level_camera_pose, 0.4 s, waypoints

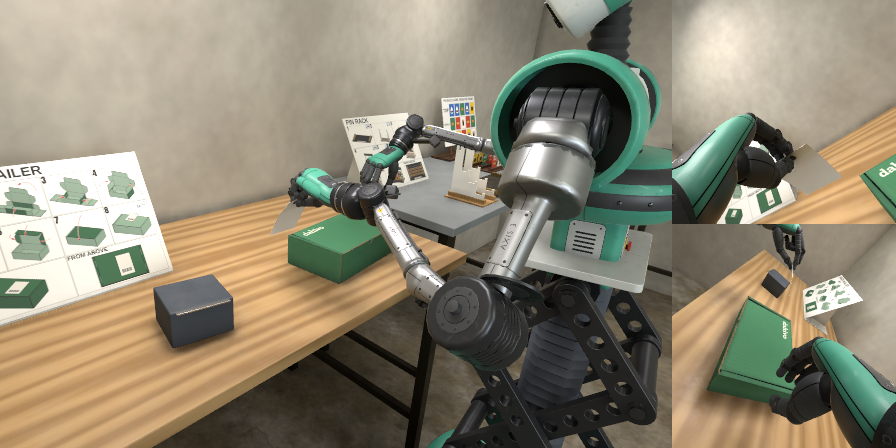R 146 377 1229, -11 99 -11, -77 -15 -61, 25, tips 15 26 124, 21 66 125, 4 67 125, -13 68 122, -28 70 110. L -61 317 936, -54 68 50, 51 74 -45, 0, tips 16 -44 123, 24 -52 125, 6 -53 124, -10 -43 56, -22 -41 51. Base. Camera 1308, 2 36 93, 100 -6 0
R537594557489599489423485439025t500500500i500500500m500500500r500500500l500500500 L485579484446568550551574455000t500500500i500500500m500500500r500500500l500500500 B500500500

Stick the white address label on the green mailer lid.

R527592554497600498419497442025i500501500 L500579504442568546553574459000t505466479i494520489m499517489
